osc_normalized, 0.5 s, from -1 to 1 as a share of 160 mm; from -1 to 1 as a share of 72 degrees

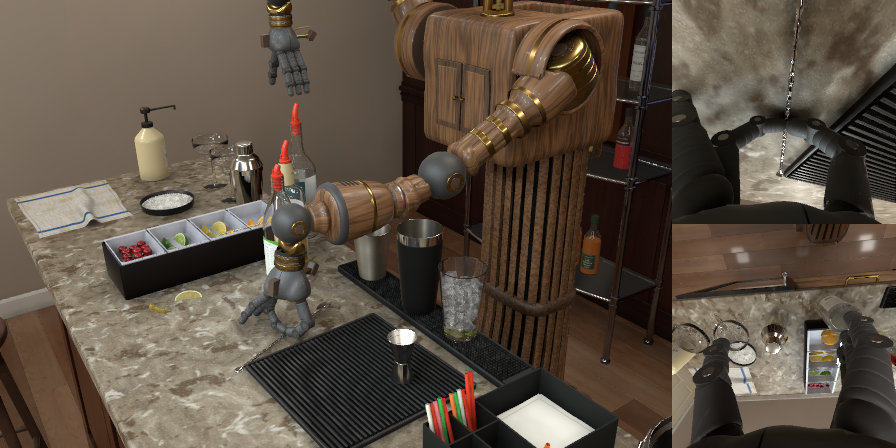R 435 -370 358, 0 0 -100, 0 100 0, 126, tips 0 -75 145, 23 74 147, 0 74 147, -23 74 147. L 754 187 2, 14 2 -99, -38 93 -3, 0, tips 0 11 129, 23 -99 132, 0 -5 130, -23 -97 133. Camera 1259 1251 762, -47 -79 -41, -85 52 -4

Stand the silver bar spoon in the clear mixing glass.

[0.000, 0.000, 0.000, 0.000, 0.000, 0.000, -1.00, 0.000, 0.000, 0.000, 0.000, 0.000, 0.000, 0.000, 0.000, 0.000, 0.000, 0.000, 0.000, -0.157, -0.184, 0.017, -0.013, 0.029, 0.057, 1.00, 0.000, -0.020, -0.010, 0.000, 0.005, 0.003, 0.000, 0.013, -0.008, 0.000, 0.016, 0.018]
